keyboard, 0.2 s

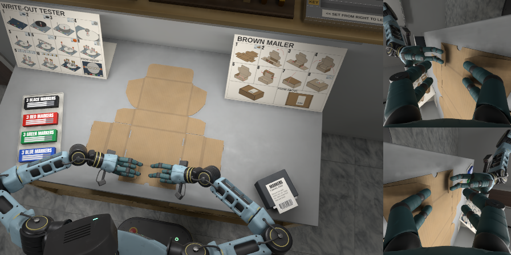R -151 1281 266, -87 48 15, -47 -88 8, 57, tips 18 -37 131, 19 36 131, -19 36 131, -19 -39 131. L -243 1282 280, 86 48 -15, -47 88 8, 57, tips 18 37 131, 19 -36 131, -19 -36 131, -19 39 131. Base. Camera 2165, -2 94 33, 100 2 0

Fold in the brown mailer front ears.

R> d9 r14 s1 k1 l2 L> a8 r15 w1 j2
